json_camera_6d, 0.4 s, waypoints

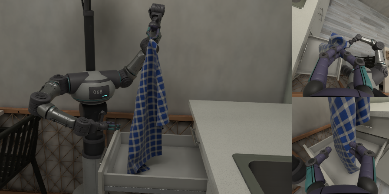R -138 128 1201, 72 3 69, 67 24 -70, 33, tips 0 -23 96, 8 22 97, -8 22 97. L 29 -269 1209, -17 90 -41, -96 -24 -14, 0, tips 0 4 96, 8 -2 97, -8 -2 97. Camera 1382, 2 -96 -29
{"right": {"position": [-0.138, 0.128, 1.201], "rotation": [0.184, -0.971, -0.155, 0.668, 0.240, -0.704], "gripper": 0.033, "thumb": [0.000, -0.023, 0.096], "index": [0.008, 0.022, 0.097], "middle": [-0.008, 0.022, 0.097]}, "left": {"position": [0.029, -0.269, 1.209], "rotation": [0.226, -0.374, -0.900, -0.960, -0.242, -0.140], "gripper": 0.000, "thumb": [0.000, 0.004, 0.096], "index": [0.008, -0.002, 0.097], "middle": [-0.008, -0.002, 0.097]}}

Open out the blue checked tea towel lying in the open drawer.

{"right": {"position": [-0.139, 0.127, 1.201], "rotation": [0.184, -0.971, -0.155, 0.668, 0.240, -0.704], "gripper": 0.034, "thumb": [0.000, -0.024, 0.096], "index": [0.008, 0.022, 0.097], "middle": [-0.008, 0.022, 0.097]}, "left": {"position": [0.029, -0.269, 1.209], "rotation": [0.227, -0.374, -0.899, -0.960, -0.243, -0.141], "gripper": 0.000, "thumb": [0.000, -0.013, 0.085], "index": [0.008, 0.013, 0.089], "middle": [-0.008, 0.011, 0.089]}}
